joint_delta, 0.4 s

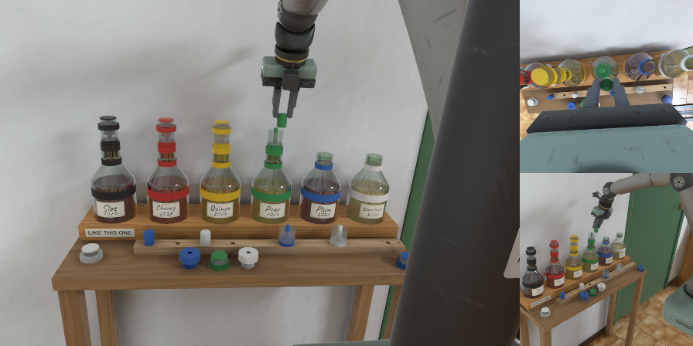R joints -27 26 -22 90 8 47 6, 640 99 1056, 34 -1 -94, -3 -100 0, 22. Torso joints 497. Base. Camera -205 273 1228, 92 -14 -35, -13 -99 6

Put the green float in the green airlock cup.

R508537501441513521497497 B500500500
